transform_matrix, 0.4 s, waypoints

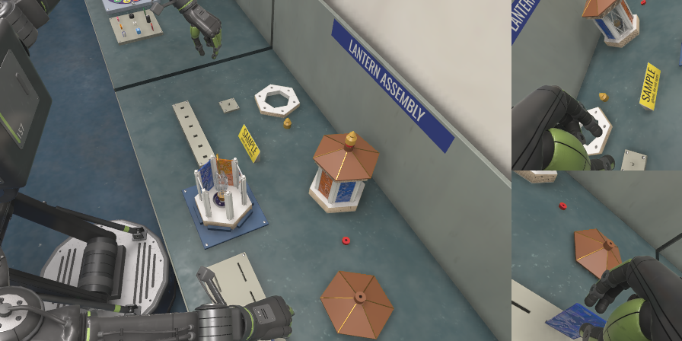R 599 -423 879, 6 2 -100, 95 31 7, 18, tips 15 30 125, 24 63 125, 7 63 125, -10 40 66, -21 39 59. L 500 338 1012, 0 0 -100, -87 50 0, 12, tips 15 -27 125, 15 -66 125, 6 -43 74, -10 -40 66, -22 -39 59. Base. Camera 547 -664 1731, 6 60 -80, 100 -10 0
right matrix: -0.315 0.947 0.062 0.599 0.949 0.315 0.021 -0.423 0.001 0.065 -0.998 0.879; gripper: 0.018; thumb: 0.015 0.030 0.125; index: 0.024 0.063 0.125; middle: 0.007 0.063 0.125; ring: -0.010 0.040 0.066; little: -0.021 0.039 0.059
left matrix: -0.500 -0.866 0.003 0.500 -0.866 0.500 -0.001 0.338 0.000 -0.003 -1.000 1.012; gripper: 0.012; thumb: 0.015 -0.027 0.125; index: 0.015 -0.066 0.125; middle: 0.006 -0.043 0.074; ring: -0.010 -0.040 0.066; little: -0.022 -0.039 0.059
base: 0.000 0.000 0.000

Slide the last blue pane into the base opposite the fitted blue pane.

right matrix: -0.315 0.947 0.062 0.598 0.949 0.314 0.021 -0.424 0.001 0.065 -0.998 0.879; gripper: 0.005; thumb: 0.015 0.037 0.125; index: 0.024 0.057 0.125; middle: 0.007 0.057 0.125
left matrix: -0.504 -0.864 0.003 0.500 -0.864 0.504 -0.007 0.338 0.004 -0.006 -1.000 1.012; thumb: 0.016 -0.028 0.125; index: 0.015 -0.067 0.125; middle: 0.006 -0.043 0.075; little: -0.021 -0.039 0.058
